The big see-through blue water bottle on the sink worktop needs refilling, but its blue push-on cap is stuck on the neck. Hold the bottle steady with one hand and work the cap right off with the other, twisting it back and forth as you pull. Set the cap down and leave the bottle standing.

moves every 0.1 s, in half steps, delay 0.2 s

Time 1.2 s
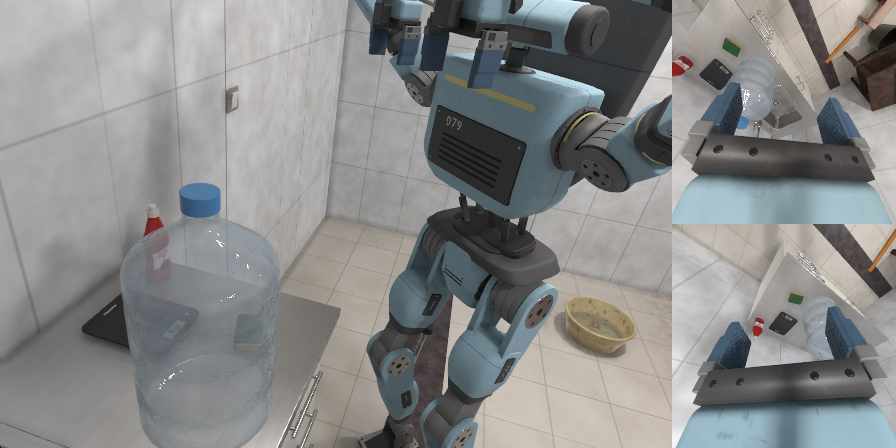C529 R533541504500600500548500412094e501490599 L545532421500600500548500412094e632503374

hold
R491504491498506496500 L494506498499502504500
R475510480496514492500 L482514497499504509500
R462516468495522487500 L470524493496504512500
R453520459493526483500e478520489 L461532492496506516500
R448520455491528481500e480520490 L457536491495508521500
R451520455490530483500e478522489 L460534491495508521500
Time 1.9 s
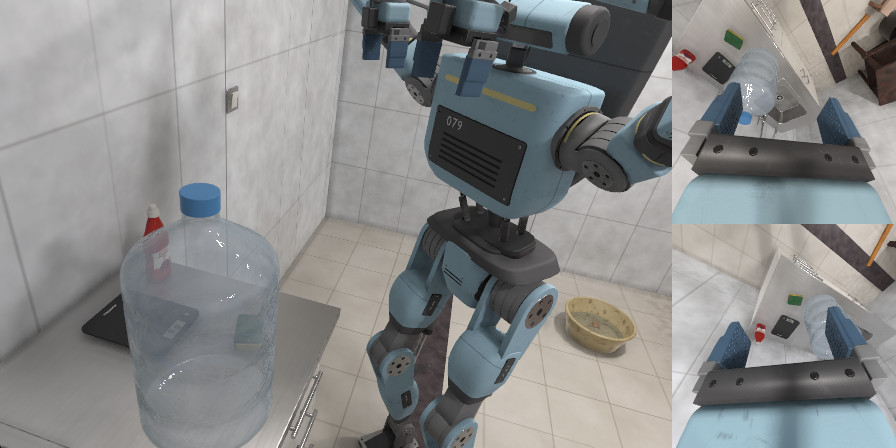C529 R527543499507600496536494407094e498493597 L541536421492600498545502411094e631504373

R454518457490530483500e477524488 L460534491495508521500
R454518457491530481500e477524488 L459534492495508521500
R450520457491530481500e478524486 L459536492495508521500
R448520455490530483500e479526485 L457536491494508523500
R448520455490530483500e479526485 L457534491495508524500
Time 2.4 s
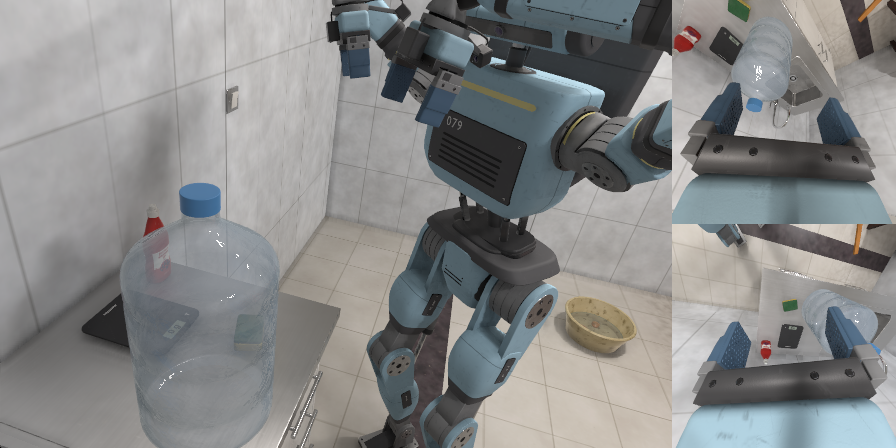C529 R513549486522596484506482402094e492499594 L529545418473596495537505407094e628508371

R451518455490528483500e480526483 L459534492496508522500
R451518455490528483500e480526483 L459534492495508521500
R451520455491530481500e481526482 L459534492495508521500
R450520457491530481500e483526483 L459534492495508521500
R448518455490530483500e483526483 L459534492495508521500
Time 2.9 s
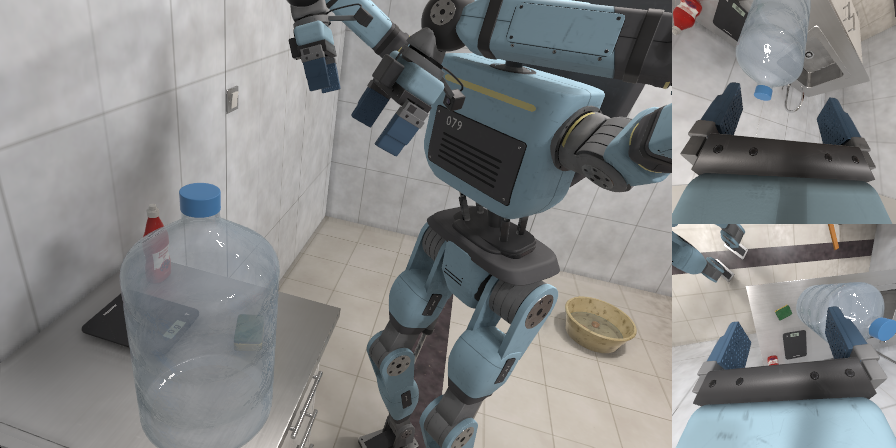C529 R499554474531589468475475406094e486506589 L518555416453588493529507405094e625514368

R448518455490530483500e482528480 L459532492495508521500
R448518455490530483500e484528481 L459532492494508523500
R448518455491530481500e485528479 L459534492494508523500
R448518455491528481500e485528477 L459532492496508522500
R448518455490528483500 L459532492496508522500
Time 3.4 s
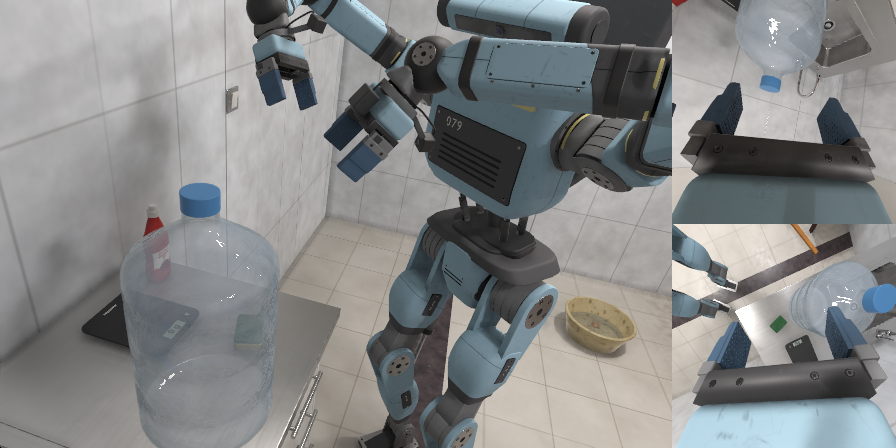C529 R485559461535580451446475420094e481514584 L506564414436576493520507402094e621519366

R448518455490530483500 L459534492495508521500
R448518455491530481500 L459534492495508521500
R449518454491530481500 L457532494495508521500e477528494
R452520451490530483500 L457530494495508521500
R453522449490530483500 L459530495494508523500
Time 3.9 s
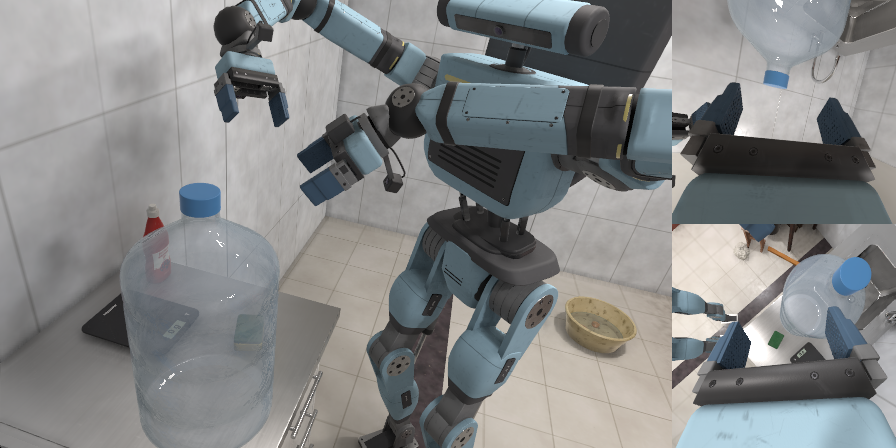C529 R470564449532569436422481440094e477522577 L494574412421562495511506401094e616527364

R456522448490530483500e497522463 L461530496495508521500
R460522446490530483500 L461528496496508519500
R465522446492528484500 L465522497496506519500
R470520449492526484500 L471520499497506515500
R477518456495522487500 L477516498496504512500
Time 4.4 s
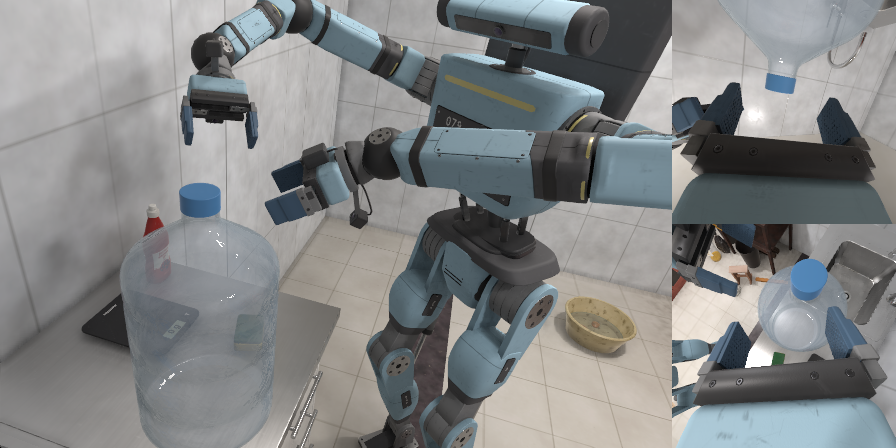C529 R458570435523558422406492466094e476529567 L483582411411546499502502400094e609538362

R485512470494518491500 L483512500499502509500
R493508483496510495500 L492506501498502506500
hold
hold
hold
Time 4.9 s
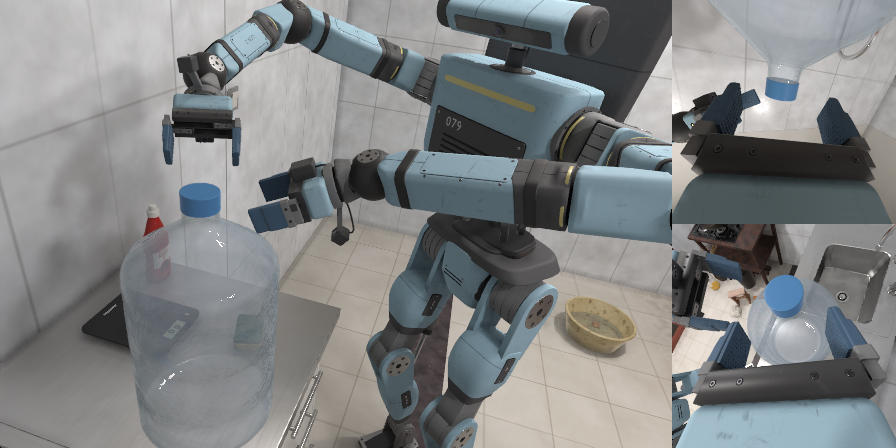C529 R453574426516553417402500481094e476534559 L478585411407538501499499400094e605547361

R500500497500500500483 L496502499502500501496
R502506484 L474508499
R505514472 L451516497
R505520462 L436524496e444504524
R504524456 L432528498e443508525
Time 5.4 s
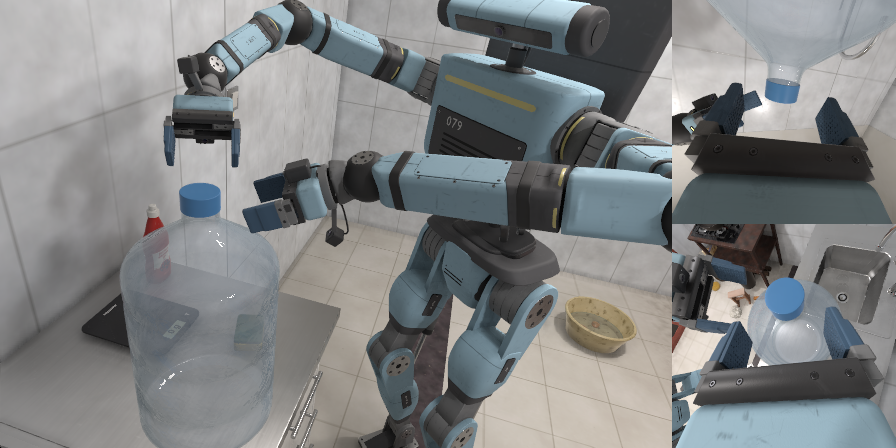C529 R454574425516553417402500481090e476535557 L476586411407537501499500400090e603548361

R507522456 L447526499
R510520455 L467526498
R509518460 L484522498
R509516467 L496518499
R506512475 L500512500
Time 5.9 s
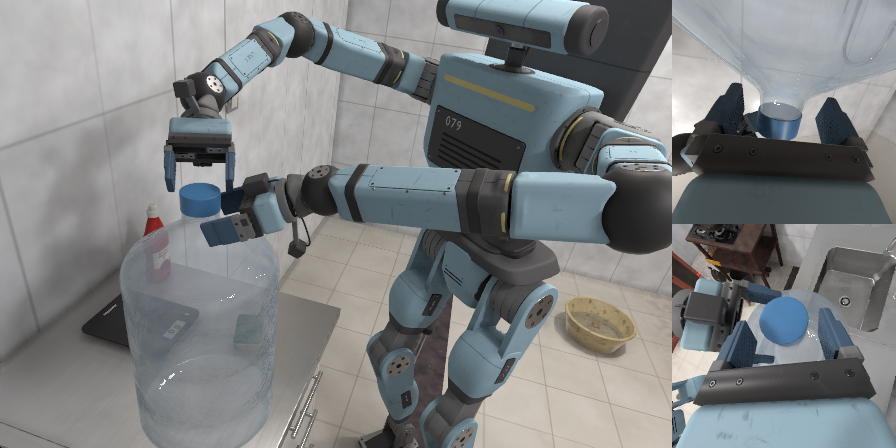C529 R456581412516553417402500481077e478540546 L460593410407537501499500400090e591552367

R501508481
R498506489 L496508499
L496508499500500497500
hold
hold
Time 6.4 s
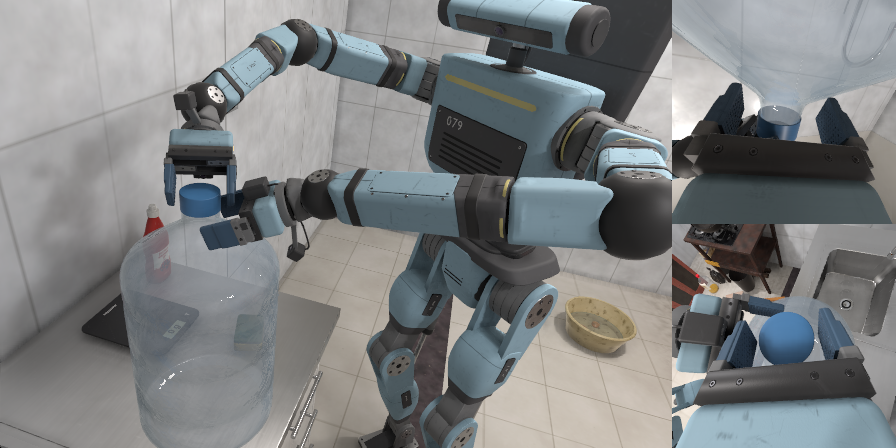C529 R457583407516553417402500481077e480544539 L460594410407537501499500400091e590554367

hold
hold
R497504498
R494504498
hold
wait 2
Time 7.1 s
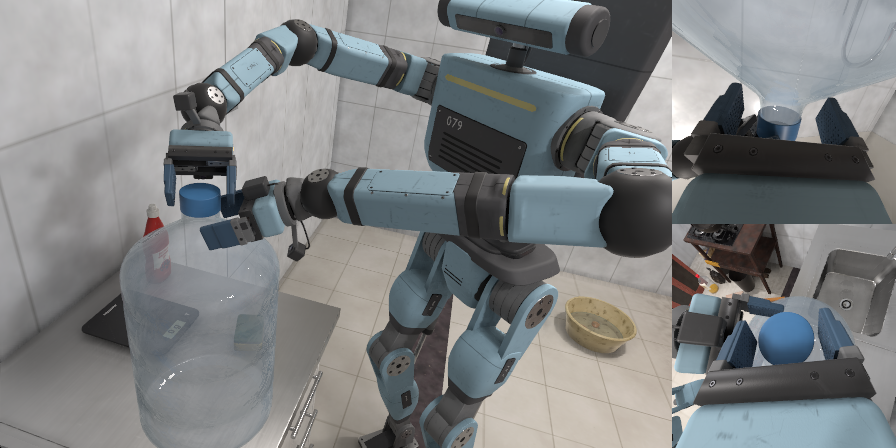C529 R457583407516553417402500481077e480544539 L460594410407537501499500400091e590553367

R497502498500500500460
R497502498500500500460
R498504499500500500460
hold
R498502499500500500460
R498502499500500500490
R497502498500504500490
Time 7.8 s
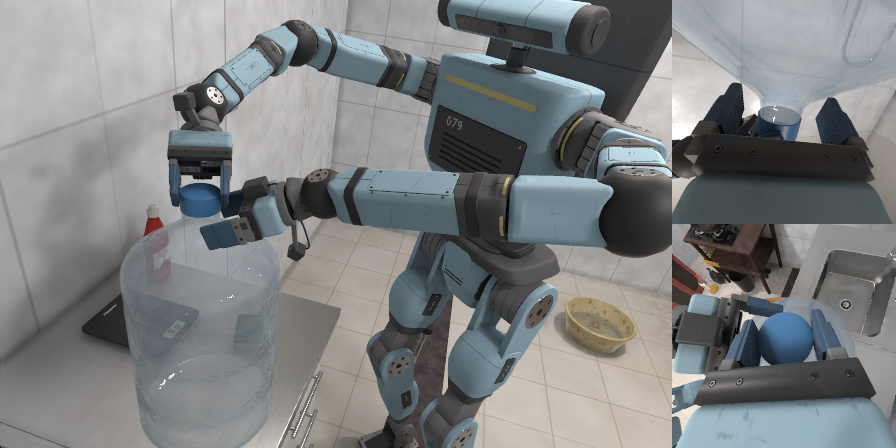C529 R457583407516553417402500481060e480544539 L460594410407537501499500400091e590553367

R496502499500510500490
R496502499500514500500
R497502498500516500500
R497502498500518500500
R497502498500518500500
R497502498
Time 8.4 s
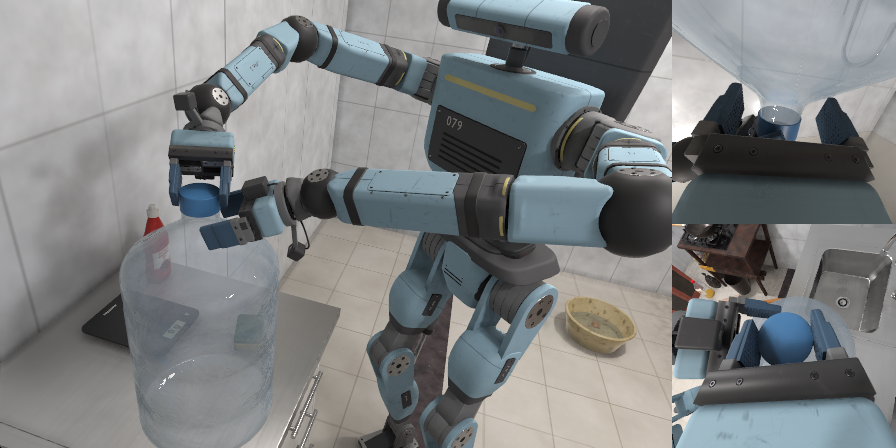C529 R456583407510553416401500488060e481541540 L460594410407537501499500400091e590553367

R498502499500502500500
R500502497500492500500
R500502497500486500500
R501502498500484500500
R501502498500484500500
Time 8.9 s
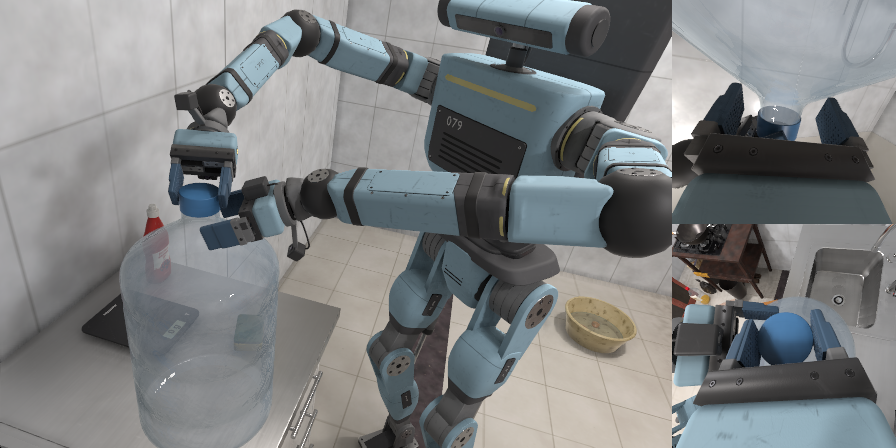C529 R456583407506553415400500492060e481539540 L460594410407537501499500400091e590553367

R501502498500482500500
R503502500500480500500
R500502500500482500500
R500502500500486500500
R500502500500488500500
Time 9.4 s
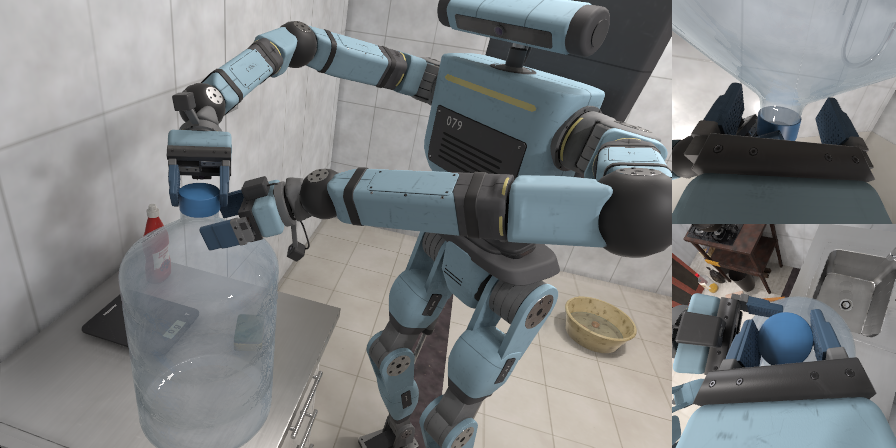C529 R457583407518553417402500479060e480545539 L460594410407537501499500400091e590553367

R500502500501488498500
hold
R498500499500502500500
R497500498500510500500
R496500499500514500500e500478510
